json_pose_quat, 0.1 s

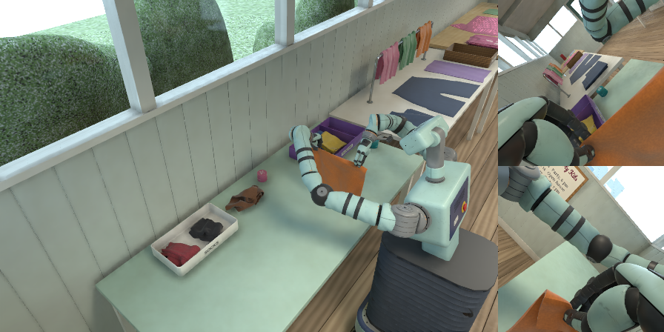R 383 19 287, 1 26 -97, 3 97 26, 0, tips 17 35 103, 18 49 104, 4 47 103. L 600 20 287, 0 -26 -97, -1 97 -26, 0, tips 13 -37 102, 18 -50 104, 3 -49 104. Base. Camera -123 1302 1267, 54 -60 -59, -76 -64 -5
{"right": {"position": [0.383, 0.019, 0.287], "rotation": [0.002, 0.017, 0.992, 0.129], "gripper": 0.000, "thumb": [0.017, 0.035, 0.103], "index": [0.018, 0.049, 0.104], "middle": [0.004, 0.047, 0.103]}, "left": {"position": [0.600, 0.020, 0.287], "rotation": [0.000, -0.003, 0.992, -0.130], "gripper": 0.000, "thumb": [0.013, -0.037, 0.102], "index": [0.018, -0.050, 0.104], "middle": [0.003, -0.049, 0.104]}, "base": [0.000, 0.000, 0.000]}

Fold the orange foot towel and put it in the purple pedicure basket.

{"right": {"position": [0.382, 0.028, 0.274], "rotation": [0.002, 0.017, 0.993, 0.119], "thumb": [0.015, 0.047, 0.098], "index": [0.017, 0.040, 0.101], "middle": [0.004, 0.045, 0.103]}, "left": {"position": [0.600, 0.029, 0.274], "rotation": [0.004, -0.003, 0.993, -0.118], "thumb": [0.015, -0.045, 0.098], "index": [0.017, -0.042, 0.101], "middle": [0.003, -0.047, 0.103]}}
